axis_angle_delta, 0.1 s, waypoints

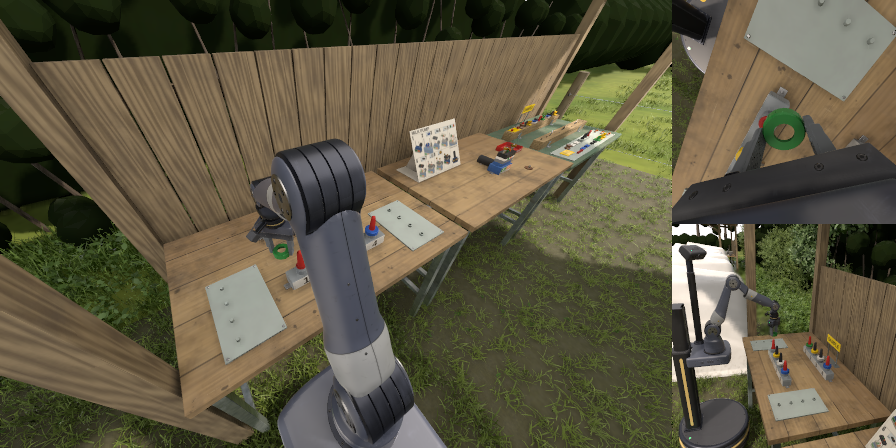R 510 -9 1033, 0 0 -100, 67 74 0, 55. Base. Camera 11 108 1579, 62 -41 -67, -55 -84 0

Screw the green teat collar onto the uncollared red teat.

position: -0.5 -2.9 0.9; rotation: 0.00 0.01 1.00 12.0; gripper: 4.6
base: 0.0 -0.1 0.0
